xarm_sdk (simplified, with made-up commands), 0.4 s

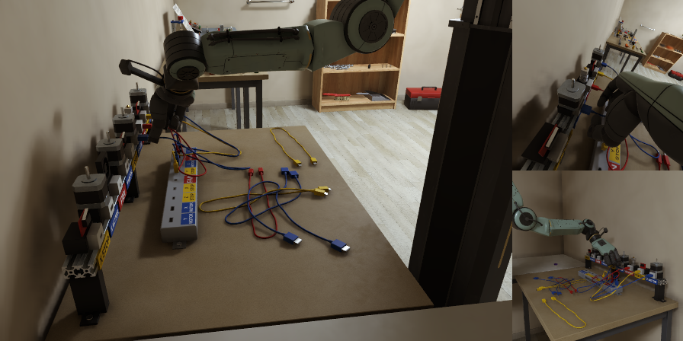R 651 -220 105, 32 -15 -94, -30 -95 5, 11, tips 22 35 129, 24 78 131, 8 52 89, -13 48 79. Base. Camera 748 674 434, -32 -84 -43, -93 36 -1
arm.set_servo_cartesian([651.1, -220.4, 104.9, 177.1, -20.2, -16.3])
arm.set_gripper_position(78)
arm.move_thumb(22.4, 35.4, 129.0)
arm.move_index(23.6, 77.5, 130.7)
arm.move_middle(8.3, 52.4, 89.0)
arm.move_ring(-13.3, 48.4, 79.5)
base.move(0.0, 0.0, 0.0)

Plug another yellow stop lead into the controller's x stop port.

arm.set_servo_cartesian([637.2, -215.0, 152.2, 177.1, -20.1, -16.4])
arm.move_thumb(22.4, 35.2, 128.7)
arm.move_index(23.6, 77.6, 130.8)
arm.move_middle(8.3, 52.5, 89.4)
arm.move_ring(-13.3, 48.4, 79.6)
base.move(-0.2, 0.0, 0.0)
